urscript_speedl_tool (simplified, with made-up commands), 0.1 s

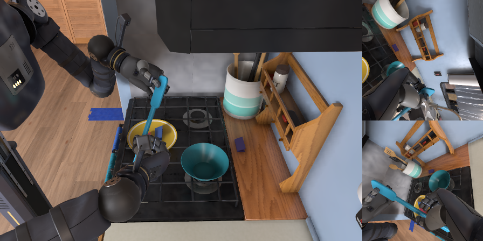R -91 463 449, -40 18 90, 83 47 28, 20, tips 15 30 124, 21 65 125, 4 65 125, -12 64 122, -28 67 109. L -50 358 537, 44 -8 -89, -76 -57 -32, 1, tips 15 -36 124, 20 -50 126, 4 -52 125, -13 -53 121, -28 -50 108. Camera 711, 0 66 75, 100 0 0

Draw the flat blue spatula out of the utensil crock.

right: speedl(in_tool([0.000, 0.000, 0.000, 0.00, 0.00, 0.00]), a=5)
right: rq_move(222)
right: set_thumb([0.000, 0.011, 0.000])
right: set_index([0.000, -0.010, 0.000])
right: set_middle([0.000, -0.010, 0.000])
right: set_ring([0.000, -0.013, 0.000])
right: set_little([0.000, -0.013, 0.000])
left: speedl(in_tool([0.000, 0.000, 0.000, 0.00, 0.00, 0.00]), a=5)
left: rq_move(255)
left: set_thumb([0.000, 0.000, 0.000])
left: set_index([0.000, 0.000, 0.000])
left: set_middle([0.000, 0.000, 0.000])
left: set_ring([0.000, 0.000, 0.000])
left: set_little([0.000, 0.000, 0.000])
